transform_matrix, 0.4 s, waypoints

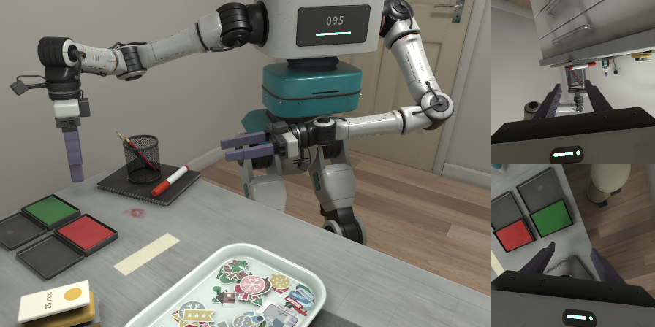R 219 -664 67, 7 -4 -100, -99 -9 -6, 90. L 222 -306 64, -6 -99 -10, 100 -6 0, 60. Camera 1111 -527 501, -85 26 -46, 29 96 0
right matrix: 0.088 -0.994 0.066 0.219 -0.995 -0.090 -0.035 -0.664 0.041 -0.063 -0.997 0.067; gripper: 0.090
left matrix: 0.004 0.998 -0.060 0.222 0.099 -0.060 -0.993 -0.306 -0.995 -0.002 -0.099 0.064; gripper: 0.060

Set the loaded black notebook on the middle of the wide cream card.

done
